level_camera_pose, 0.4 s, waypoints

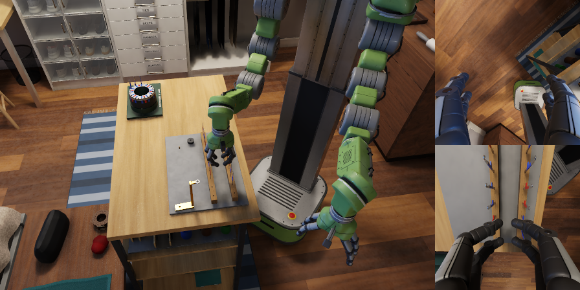R 13 945 793, 0 100 0, 98 0 18, 13, tips 19 -15 146, 18 14 146, -18 15 146, -18 -15 146. L 308 870 431, 0 100 0, -82 0 57, 126, tips 18 74 147, 18 -74 147, -18 -74 147, -18 74 147. Base. Camera 1908, 0 74 68, 100 0 0
R503736448500600500598500518013t500500500i500500500m500500500r500500500 L577718358500600500418500557126t500500500i500500500m500500500r500500500 B500500500

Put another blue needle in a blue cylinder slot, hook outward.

R515738435500600500599500515013m500499499r500501500
